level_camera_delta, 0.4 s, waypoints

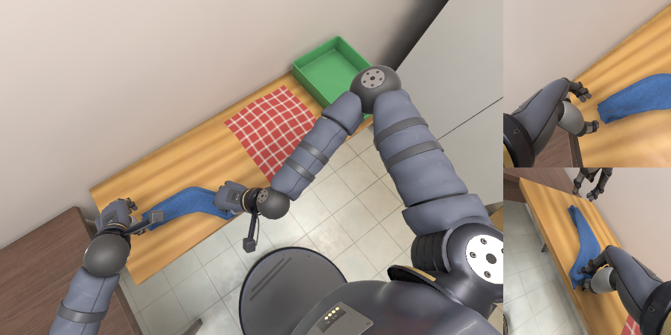R -74 733 144, -7 100 3, -94 -7 33, 0, tips 15 35 126, 25 50 126, 6 51 126, -10 41 65, -21 39 59. L -314 678 102, 0 100 0, 58 0 -81, 50, tips 15 -14 124, 24 -79 126, 6 -79 125, -10 -40 66, -21 -40 59. Base. Camera 751, -1 94 34, 100 1 0

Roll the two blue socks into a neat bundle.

R500500500500500500499t502525491i496489496m499491495r500500495l501500496 L501499498t500500500i500500500m500500500r500500500l500500500 B500500500
